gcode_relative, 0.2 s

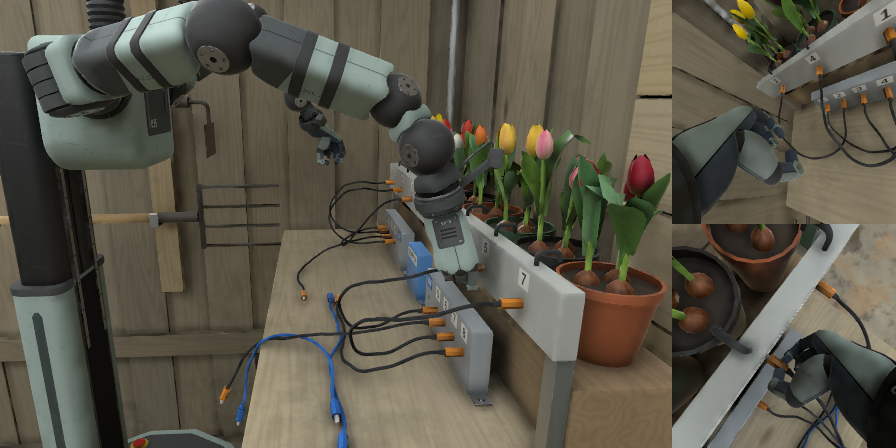R 651 -344 957, 35 62 -70, 2 -75 -66, 1, tips 15 30 89, 15 48 91, 5 38 52, -9 37 47. L 483 260 1031, 0 0 -100, -77 -64 0, 12, tips 14 -22 90, 14 -57 91, 6 -37 63, -8 -34 55. Base. Camera 429 -961 1198, 5 96 -26, 100 -6 -1

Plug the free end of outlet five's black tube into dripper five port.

T1 G91 G1 X-0.9 Y-1.2 Z-0.2 A0.0 B0.0 C0.0 S0.0
T2 G91 G1 X0.0 Y0.0 Z0.0 A0.0 B0.0 C0.0 S12.2
